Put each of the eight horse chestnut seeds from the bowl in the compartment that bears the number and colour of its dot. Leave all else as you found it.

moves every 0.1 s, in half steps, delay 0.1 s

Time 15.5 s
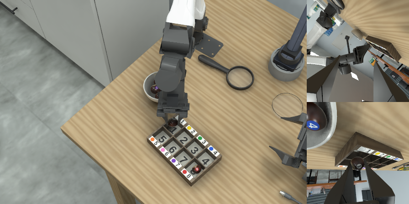C559 R504764383498583444600497491027 L570743368421524557464557426075

R501520497
R501516497
hold
hold
hold
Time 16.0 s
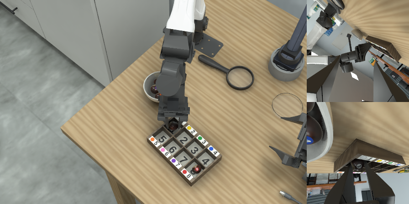C559 R504768383498583444600497492027 L570743368421524557464557426075

R501502497498500501504
hold
R499500498
R500490500
R500478500
R500462500500500500500
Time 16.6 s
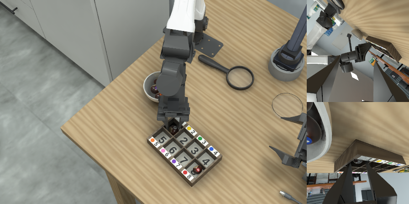C559 R504768383498582443600497492031 L570743368421524557464557426075

R502450504500498500500
R498444520497490499500
R495446539495480498503
R491464556492472497500
R491484565491466495500
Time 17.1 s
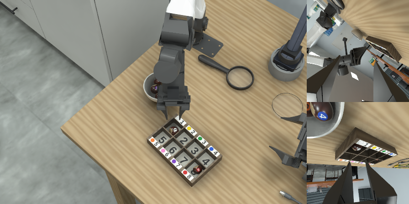C559 R504757386501581442600497497034 L570743368421524557464557426075

R491502569491464495500
R490508572491464495503
R490512572489466496500
R489514570489468496500
R492512558491472495500
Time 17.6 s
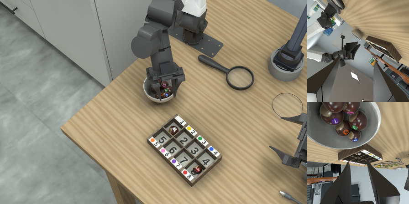C559 R501756402520577439597495525037 L570743368421524557464557426075

R496510541494478496500
R500506524497486497500
hold
R503500503499498498500
hold
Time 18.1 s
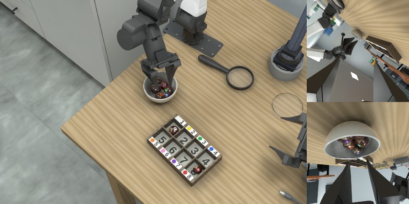C559 R499758410530573439592494539037 L570743368421524557464557426075

R503500501
hold
R504506498499494498496
R507520495499484498500
R509534492500478500500
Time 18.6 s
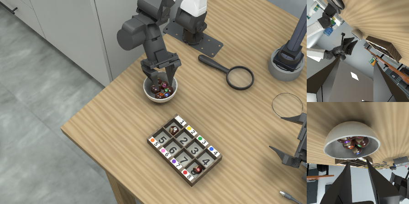C559 R499758410531573439592494540035 L570743368421524557464557426075

R509540490500484500500
R508536488
R507530491
R506520493
hold
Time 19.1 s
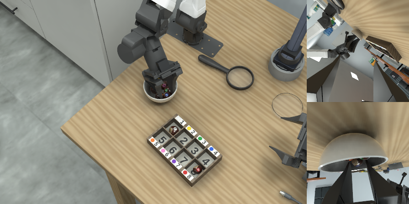C559 R501766408537573443587494549033 L570743368421524557464557426075

R504506498
R503504501
R503502501502500499497
hold
R503502503501500497497
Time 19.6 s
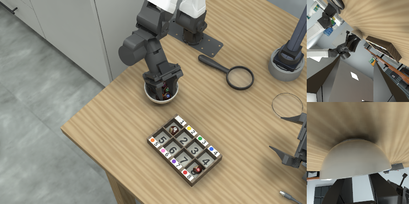C559 R501767408537573443587495549030 L570743368421524557464557426075

hold
R503502501501500497497
hold
R503500501502500499497
hold
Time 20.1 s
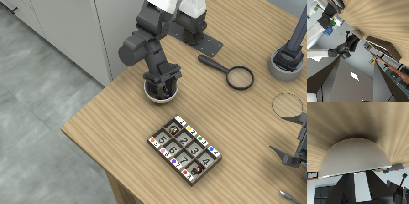C559 R501768408537573443587494549024 L570743368421524557464557426075

R500494504500500500497
R497480508
R493464514
R488446518
R489444520
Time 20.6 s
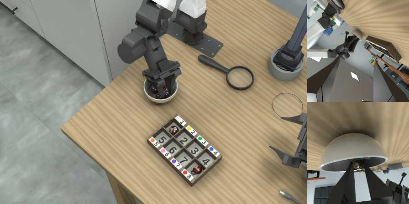C559 R500764409537573443587494549023 L570743368421524557464557426075

R493462514
hold
hold
R502496499
R508494488
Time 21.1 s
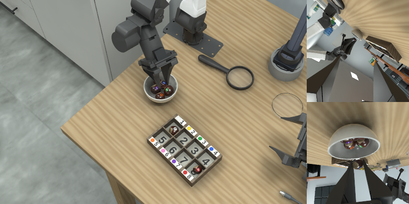C559 R498757412537574443587494549023 L570743368421524557464557426075

R523494462500494500500
R536494432501492502500
R546496410503490503500
R553498396503490503500
R554502394504490505500
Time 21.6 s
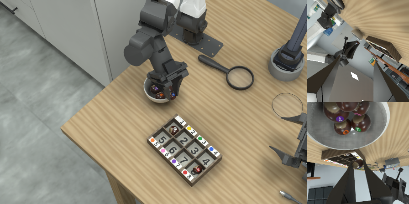C559 R506756399540574446584494554023 L570743368421524557464557426075

R554506394504490505500
R555508391504488505500
R557512390504488505500
R555518396504488505500
R551524406503490503500
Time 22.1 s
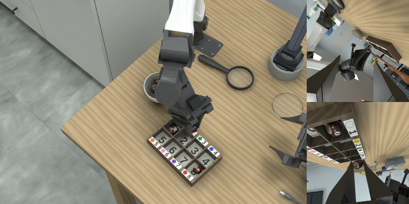C559 R519758374542578453578495562023 L570743368421524557464557426075

R541526423501492502500
R527522447501496502500
R513512470501498502500
R505504487
hold
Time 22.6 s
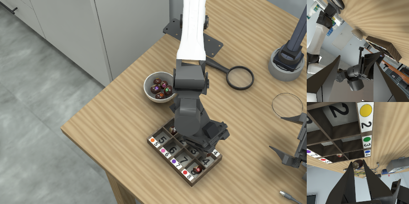C559 R527762361544579456575495566023 L570743368421524557464557426075

R499502498
R499508498
R498520494
R498530494
R498534496
R498530496
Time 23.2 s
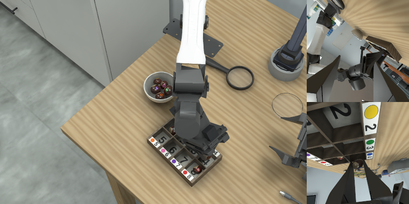C559 R527765360544579457575495566023 L570743368421524557464557426075

R499522498
R499516498
hold
R499506498
hold
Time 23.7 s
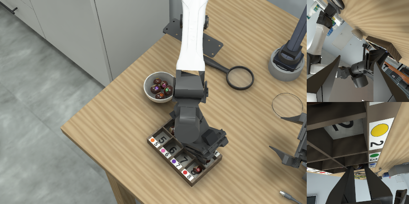C559 R527769360544579457575495566023 L570743368421524557464557426075

hold
R499502498500502500504
hold
R497498499
R497488499
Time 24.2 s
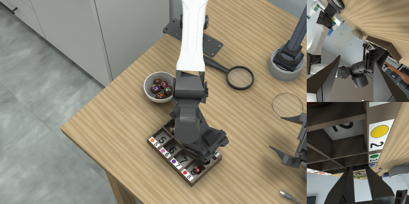C559 R527770360544579457575495566027 L570743368421524557464557426075

R500474500
R498456501
R491446508501506502500
R481442528503518503500
R470448548505532502503
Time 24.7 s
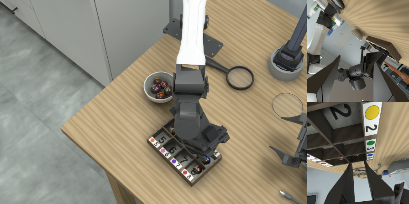C559 R526763360543579456576495565027 L570743368421524557464557426075

R462466562507538501500
R457486571510542502506
R452498575510542502500
R452504575508542503503
R452504575508542503500
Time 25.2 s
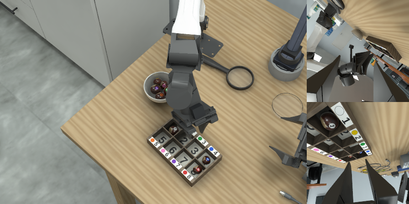C559 R517756373528582450591494540033 L570743368421524557464557426075

R453504573508542503500
R456502574507542501500
R456504575507542501504
R459506577507542501500
R458506579508542503500
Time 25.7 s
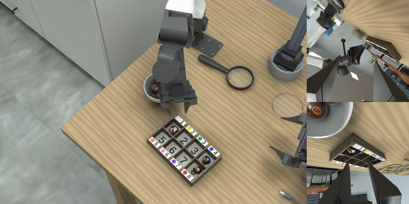C559 R506757390509585448600495508040 L570743368421524557464557426075

R458508579510540502500
R460508574509538501500
R468508562507534501500
R478506544504524500500
R488504527504514500500
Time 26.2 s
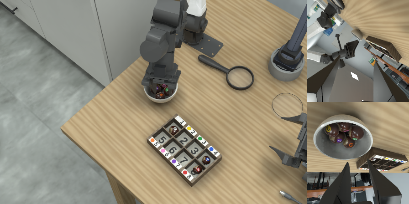C559 R497758407491588453597497476040 L570743368421524557464557426075

hold
hold
hold
R502522504
R502544504
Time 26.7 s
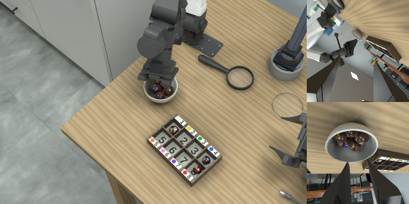C559 R495759410489588455596498471040 L570743368421524557464557426075

R501556502
R500554500
R497542499
R497530499
R497516499
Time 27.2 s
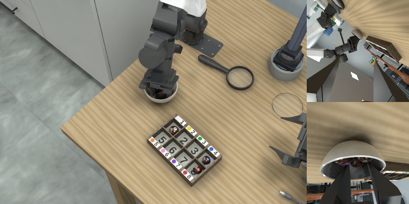C559 R495770410489589455596497471040 L570743368421524557464557426075

hold
hold
R502506504502502499497
hold
R500506504502500499497
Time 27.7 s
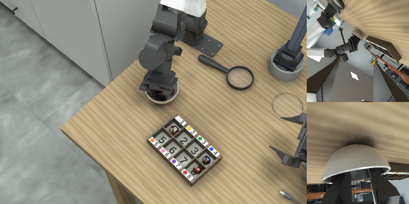C559 R495771409488588454596497471037 L570743368421524557464557426075

hold
R502504506503500501497
hold
R500504504502500499497
R501502502502500499500
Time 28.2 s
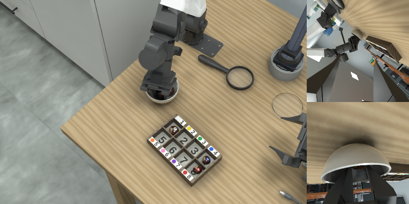C559 R495771409488588455596498471029 L570743368421524557464557426075

R501502502502500499497
hold
R502500504502500499497
R502492504
R501480508
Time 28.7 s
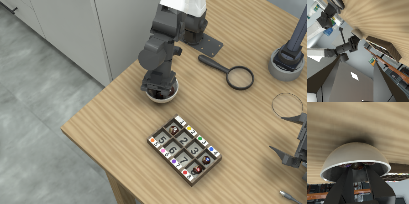C559 R495771410488589455595498470029 L570743368421524557464557426075

R502460510
R504446514
R504440514
R504442514
R503460507
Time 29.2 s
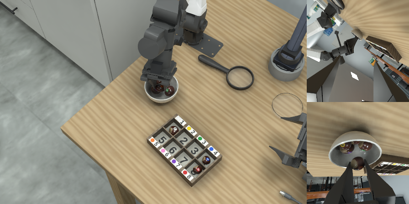C559 R495761412488589455595498470029 L570743368421524557464557426075

R502480504
hold
hold
R500496465497494499500
R500492428494486501500
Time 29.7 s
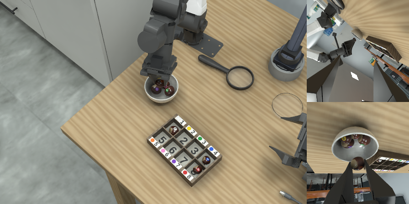C559 R495757412488589456595498470029 L570743368421524557464557426075

R499494396492482501500
R503500381492480501500
R504510374490478502500
R503518381490478502500
R504524403492482501500
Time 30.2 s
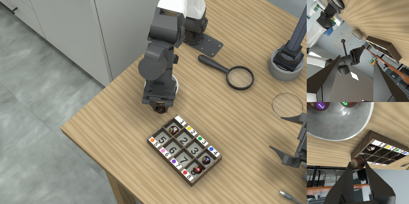C559 R496757388495586449599497485029 L570743368421524557464557426075

R501526428494486501500
R501518456
R499508478
hold
R500500496
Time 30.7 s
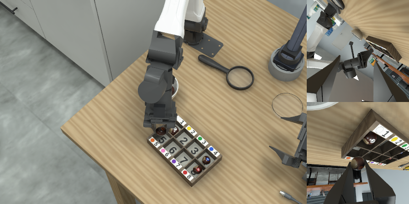C559 R496761376498585447600497492029 L570743368421524557464557426075

R500502496
R502512495
R504522494
R503528497
R502526499
R502520499
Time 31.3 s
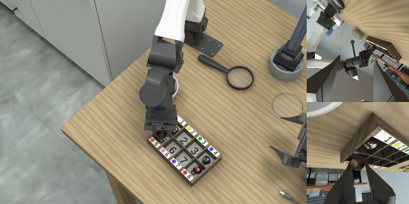C559 R496765376498584446600497492029 L570743368421524557464557426075

R501514497
R501508497
hold
hold
R499502498
R499502498500500500504
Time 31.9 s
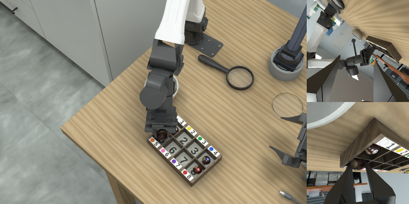C559 R496768376498584446600497492029 L570743368421524557464557426075

hold
R499498498
R499490498
R499478498
R500462500
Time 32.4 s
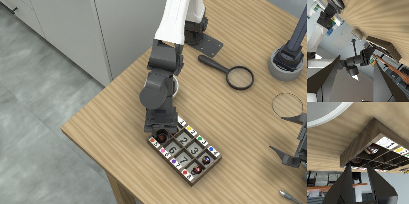C559 R496767375498584446600497492033 L570743368421524557464557426075

R502448506
R502442530504502505500
R500444556507506510503
R499462583511510515500
R496486602512512517503
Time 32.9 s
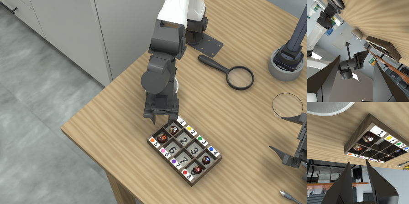C559 R496755382493585448599502490036 L570743368421524557464557426075

R496502613514514518500
R497510610514514518500
R498514606512514519500
R499516598512514517500
R499512579510512513500
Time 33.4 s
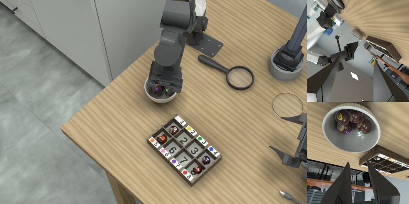C559 R495756406475587458597518481037 L570743368421524557464557426075

R499508559508508509500
R500506535
hold
hold
hold
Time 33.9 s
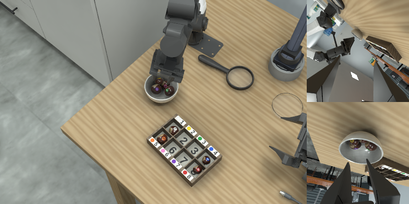C559 R495757416469587463595524478037 L570743368421524557464557426075

hold
hold
hold
R500504504502502499504
R493524505
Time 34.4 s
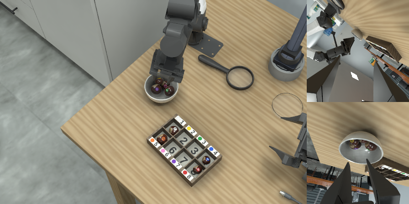C559 R495757416469587463595524478037 L570743368421524557464557426075

R488544507
R485554504
R484554503
R487544499
R491532499
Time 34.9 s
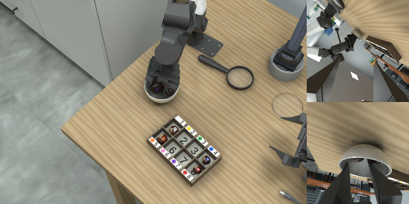C559 R492768417469588464594524477041 L570743368421524557464557426075

R495518498
R499512503500498500497
R502508506
R502504506502500499497
hold
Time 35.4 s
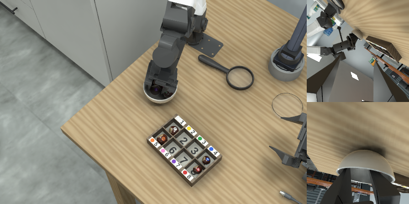C559 R491770416468587462594524477035 L570743368421524557464557426075

R502504506504500498497
hold
R502502506502500499497
R502502506
R502500506502500499497
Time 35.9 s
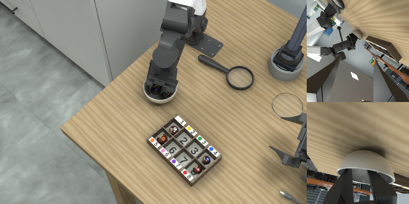C559 R491770416468587462594524477031 L570743368421524557464557426075

R506492504
R509480505
R512460503
R515444500
R516438497
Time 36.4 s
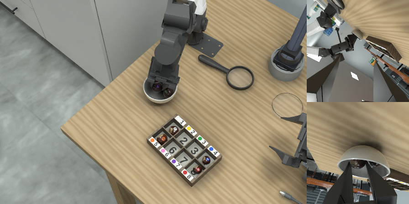C559 R493765416469587463594524477031 L570743368421524557464557426075

R514442498
R509460501
R503480503
R501494502
hold
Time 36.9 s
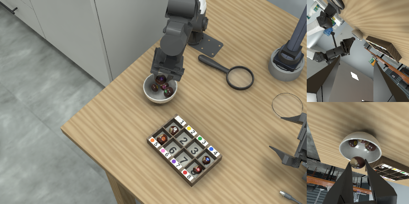C559 R495756416469588463594524478031 L570743368421524557464557426075

R500498496499500498500
R508494468494498496500
R518494436489494494500
R524494405483492490500
R528496388480490489500
R531500380479488487500
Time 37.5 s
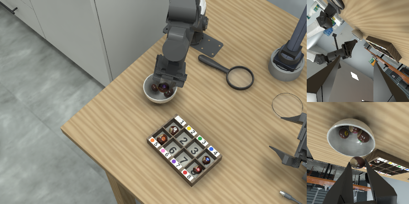C559 R498755406474587457596519479031 L570743368421524557464557426075

R532502377478488485500
R533504379477488486500
R533506379477488486500
R531516384479488487500
R528524394480490489500
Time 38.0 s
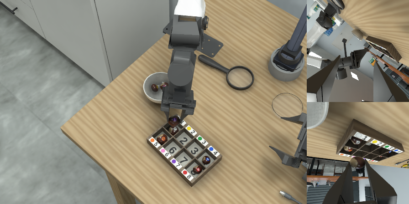C559 R505756379488580441599506487031 L570743368421524557464557426075

R523528412483492490500
R517524434486494493500
R509514461491496495500
R505506481497498497500
R503500492
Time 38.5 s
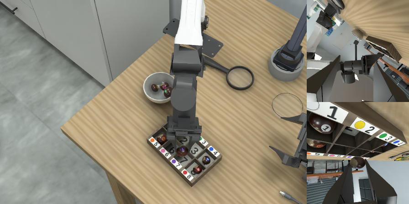C559 R510762361497573432600498493031 L570743368421524557464557426075

hold
R503500497
R504508494
R505518491497500499500
R503522492
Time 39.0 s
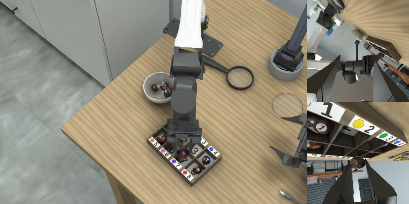C559 R510763360497573432600498493031 L570743368421524557464557426075

R502522495
R502518495
R503514497
R501508497
hold
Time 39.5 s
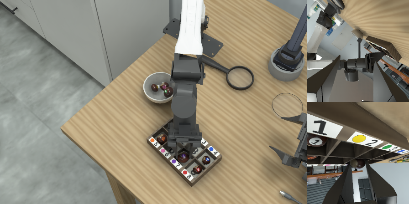C559 R511767359497573432600497493031 L570743368421524557464557426075

hold
R502502499500500500504
hold
R501498497
R502490499
R503478501
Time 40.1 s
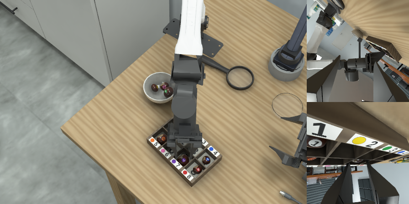C559 R511767359497573432600497493035 L570743368421524557464557426075

R502460504
R501448506500504500500
R493446520504514500500
R487450536510528502500
R483462551512536503500
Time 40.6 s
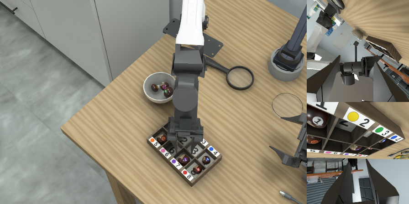C559 R510758361495573432600498491035 L570743368421524557464557426075

R480478559512538503500
R479490561512540503500
R479498561512540503500
R478502564513540505500
R478504564513538505500
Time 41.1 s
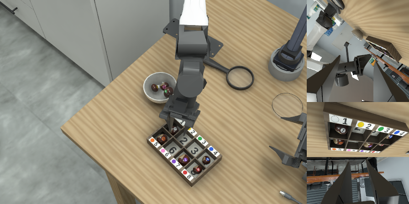C559 R506753373474579444592503461035 L570743368421524557464557426075

R479502563513538505500
R479502563512538503500
R478502566512540503500
R480504565514540503500
R478506566515540504500
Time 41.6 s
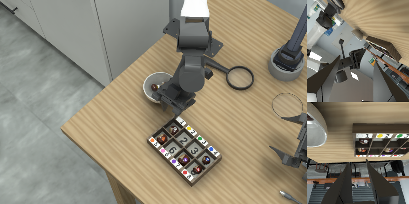C559 R501754388457582463576511436035 L570743368421524557464557426075

R478504566513540505500
R479504563511538506500
R480506565512540503500
R482508564512540503500
R481510563513538505500
